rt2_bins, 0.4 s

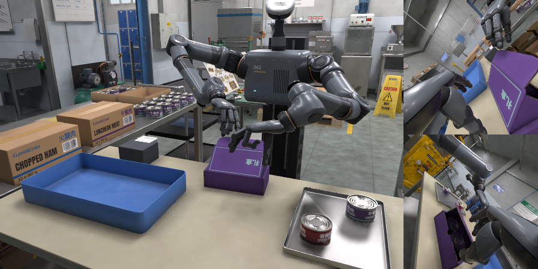R 558 -6 1003, 43 18 -89, 49 78 40, 55, tips 17 14 124, 29 101 125, 6 70 125, -13 40 66. L 709 143 996, 29 -27 -92, -24 91 -34, 90, tips 17 6 124, 28 -100 125, 6 -100 125, -13 -40 67. Base. Camera 1543 490 1371, -80 -50 -32, -52 85 -2

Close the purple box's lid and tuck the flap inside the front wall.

0 108 138 138 201 113 92 131 128 130 128 128 128 128 128 123 128 128 128 128 138 122 120 145 131 127 18 128 128 128 128 128 128 128 128 128 128 128 128 128 128 128
